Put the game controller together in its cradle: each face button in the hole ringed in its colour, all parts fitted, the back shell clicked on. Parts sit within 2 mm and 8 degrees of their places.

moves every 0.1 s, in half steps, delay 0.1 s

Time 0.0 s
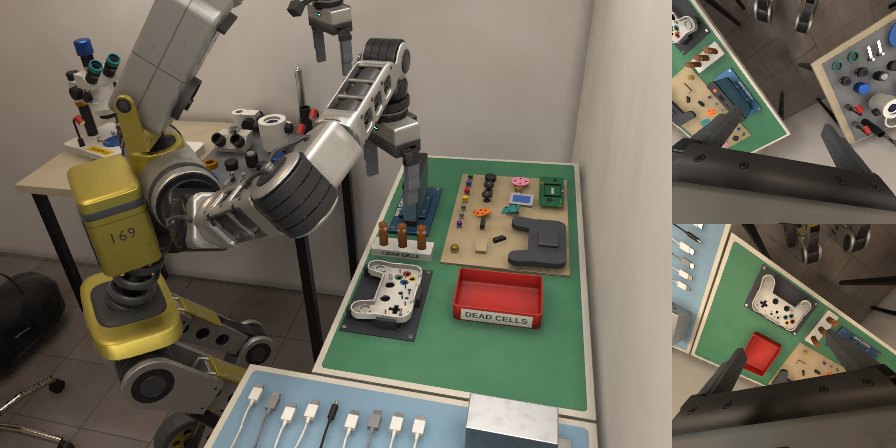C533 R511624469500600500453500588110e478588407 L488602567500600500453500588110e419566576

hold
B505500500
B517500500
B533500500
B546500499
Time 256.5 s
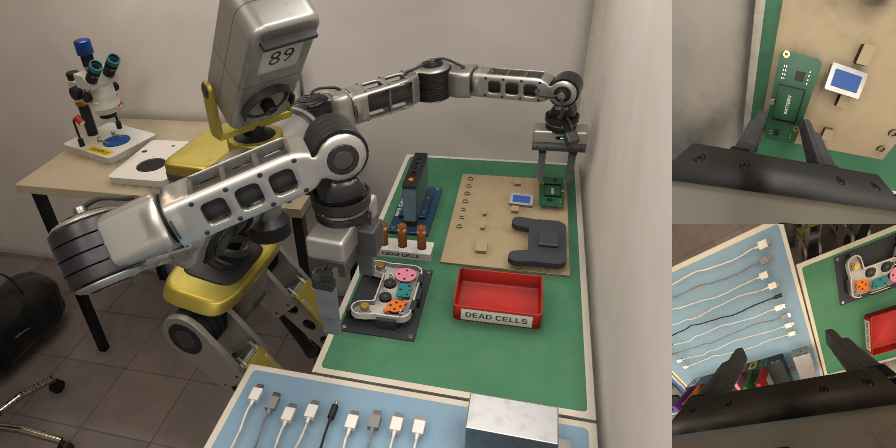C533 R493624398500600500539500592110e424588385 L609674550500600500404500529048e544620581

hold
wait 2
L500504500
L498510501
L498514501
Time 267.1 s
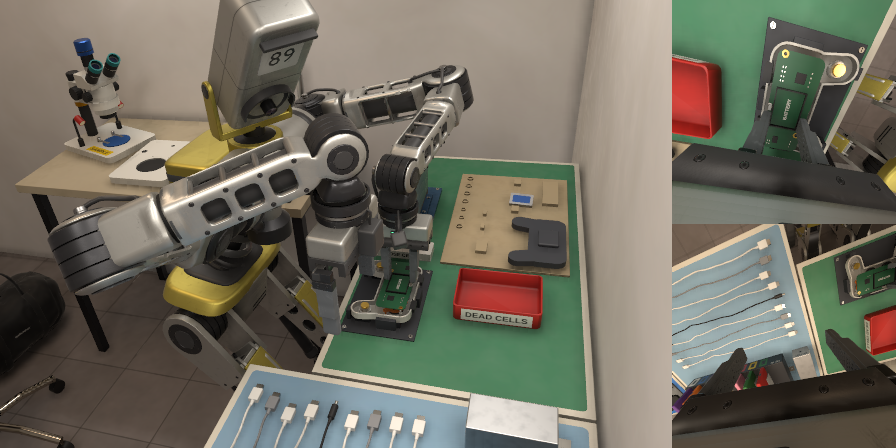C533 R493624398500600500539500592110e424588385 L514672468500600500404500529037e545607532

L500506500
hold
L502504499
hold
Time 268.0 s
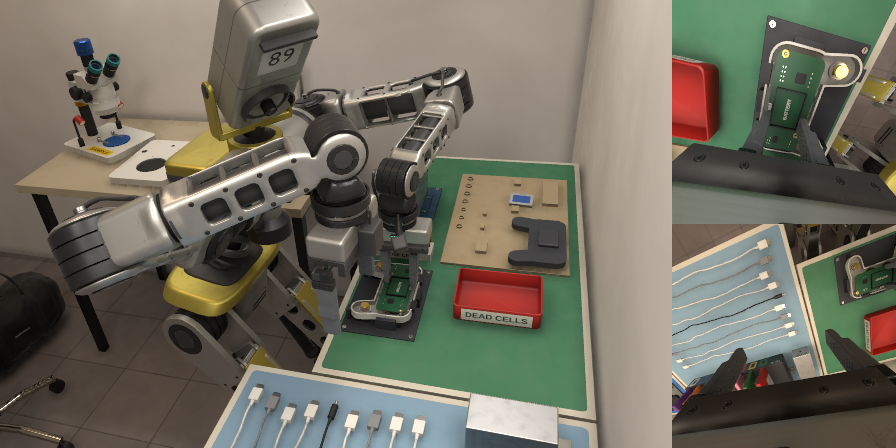C533 R493624398500600500539500592110e424588385 L513673468500600500404500529037e545608532

L500504500
L500502500500500500500
hold
hold
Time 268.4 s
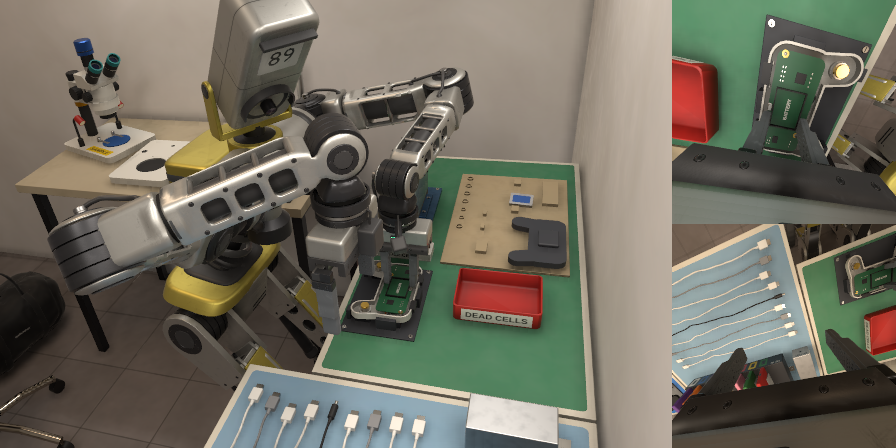C533 R493624398500600500539500592110e424588385 L513674468500600500404500529037e545609532

L500500500500500500509
hold
L500502500500500500510
L500502500500500500503
L500496500
L500490500
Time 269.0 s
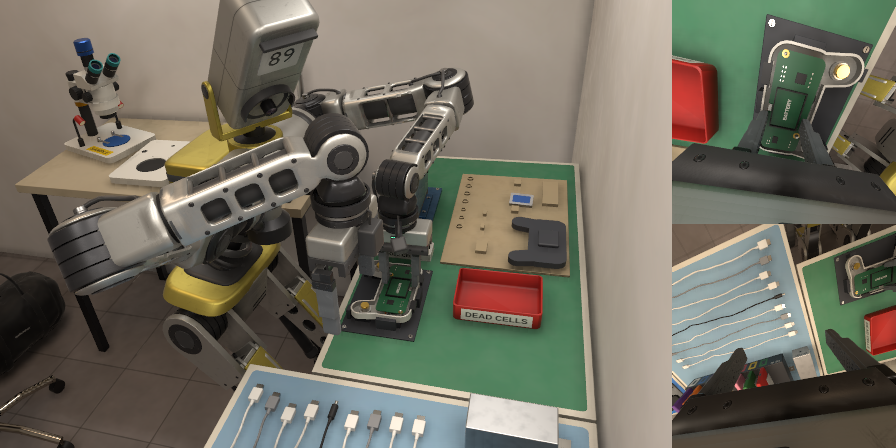C533 R493624398500600500539500592110e424588385 L513674468500600500404500529041e545609532

L506478505
L512468511502500499500
L527460527
L548458546504500499500
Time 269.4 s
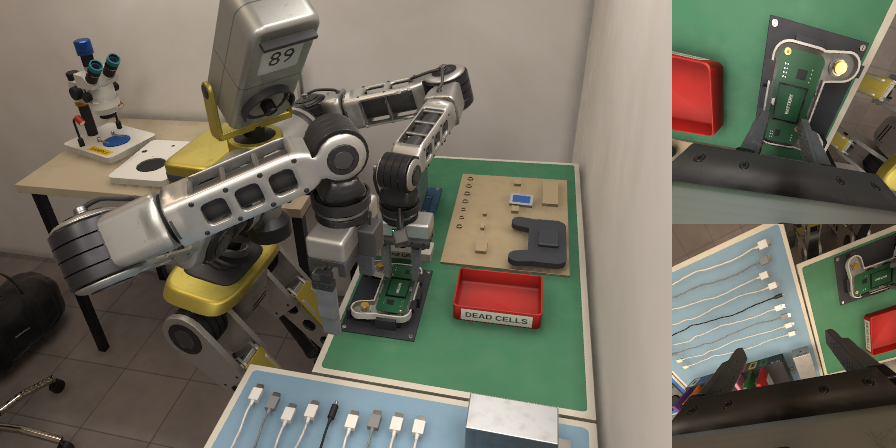C533 R493624398500600500539500592110e424588385 L515670469500600500404500530041e545607533

L568460565508502498520
L583464579510502497500
L592470587510502497500
L595476592510502497500e497496591
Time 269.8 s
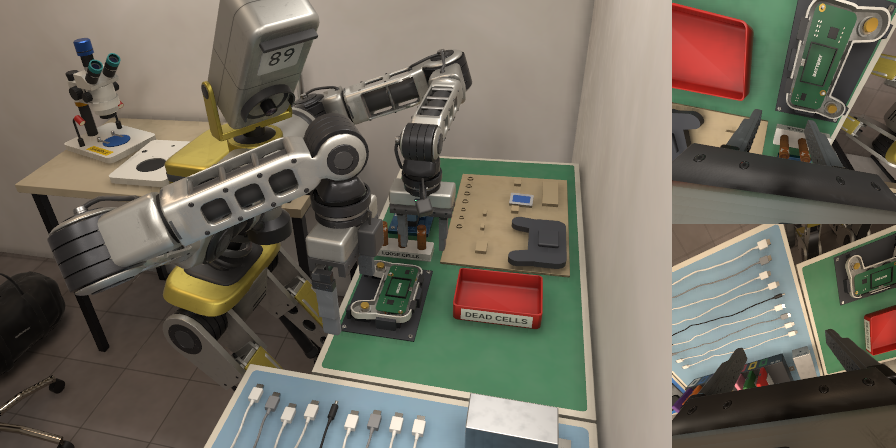C533 R493624398500600500539500592110e424588385 L528661481502600505405500530061e547604548

L595482592510502497500e492500582
L595486592511502496500e489504579
L597492591511502496500e487508567
L597496591510502497500e487510559
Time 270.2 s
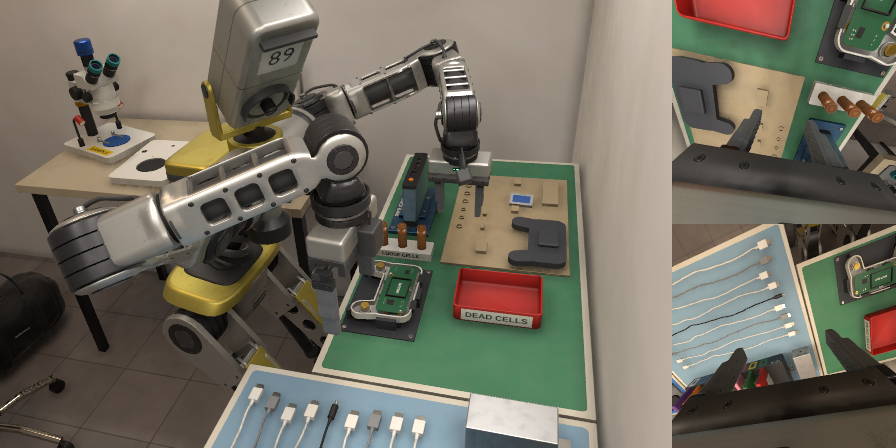C533 R493624398500600500539500592110e424588385 L548657501503599511405500532061e545604567

L598504593510502497500e487512552
L596510594511502496500
L595520590511502496500
L594532588510502497500
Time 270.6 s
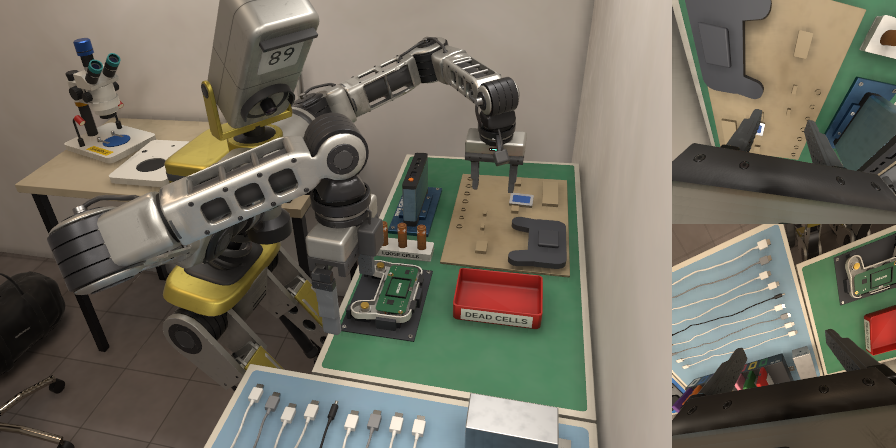C533 R493624398500600500539500592110e424588385 L571658523506598519406499533061e542608580

L582544575507502496500
L559554557507502496500
L538554534
L520546517
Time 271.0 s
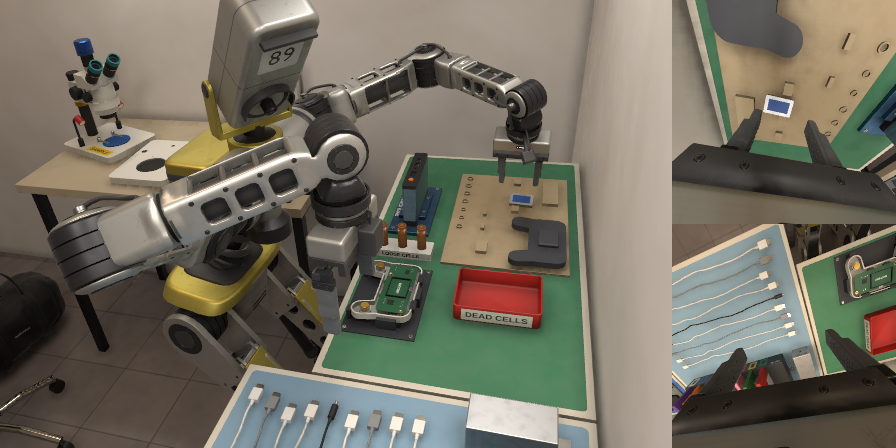C533 R493624398500600500539500592110e424588385 L586666537507597524406498534061e541612583

L508534506
L502520499
L499510498
L499504498
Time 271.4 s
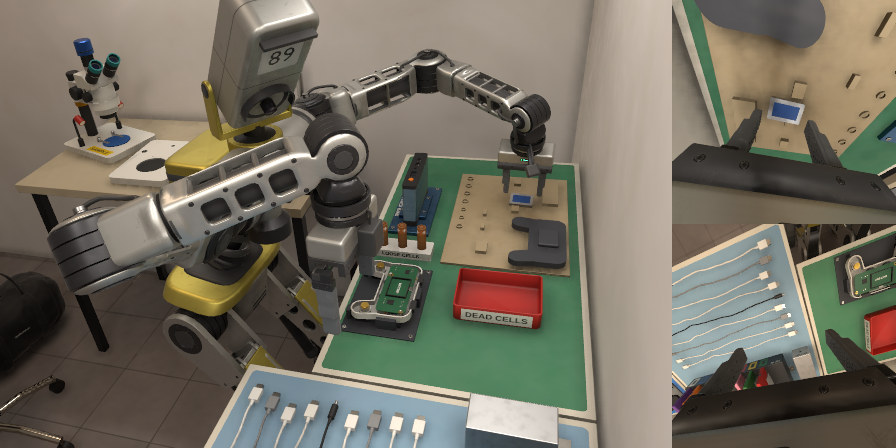C533 R493624398500600500539500592110e424588385 L588674539508597525406499534061e542615584

hold
hold
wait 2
L500504500500502500500
L499510498
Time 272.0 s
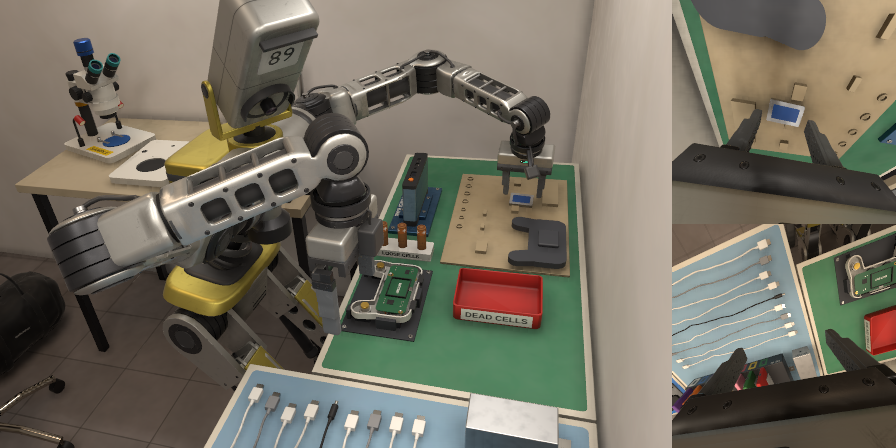C533 R493624398500600500539500592110e424588385 L588674539508597525406499534061e542615584

L498516499
L498516501
L500514500
L500510500
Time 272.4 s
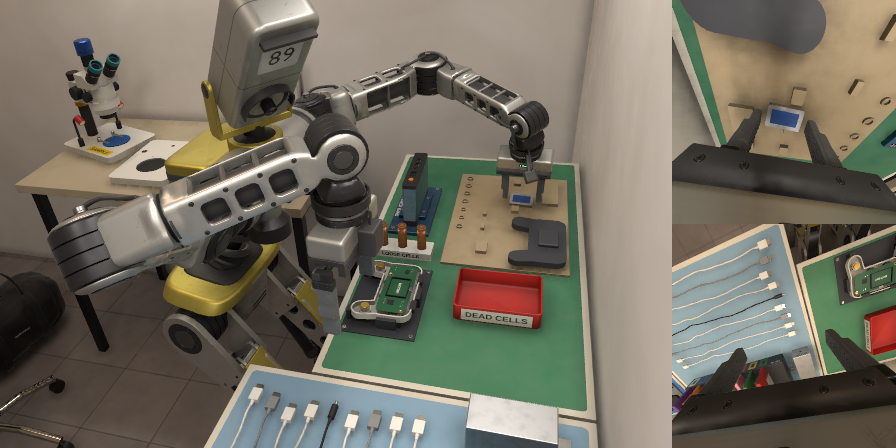C533 R493624398500600500539500592110e424588385 L588677539508597525406499535061e542616584

L500506500
hold
hold
L500500500500500500489
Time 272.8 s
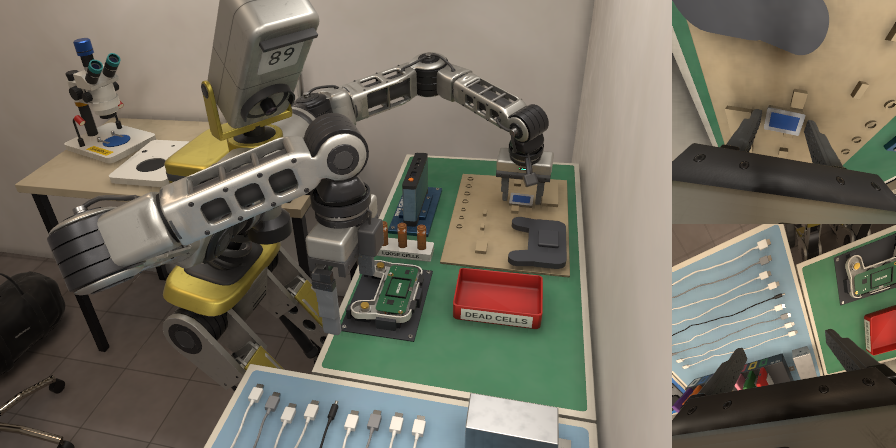C533 R493624398500600500539500592110e424588385 L588678539508597525406499535061e542617584

hold
hold
hold
L500500500500500500496
